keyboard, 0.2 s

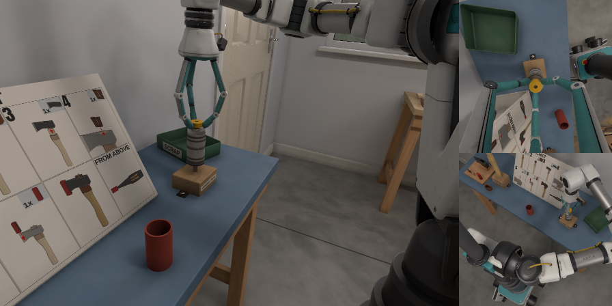R -60 222 624, 0 100 0, 42 -1 -91, 25, tips 0 -18 199, 16 10 199, -17 9 199. Camera 392, 3 43 90, 100 -8 0

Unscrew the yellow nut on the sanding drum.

> d1 r1 q24 x15 index -1 -2 0 middle 1 0 0
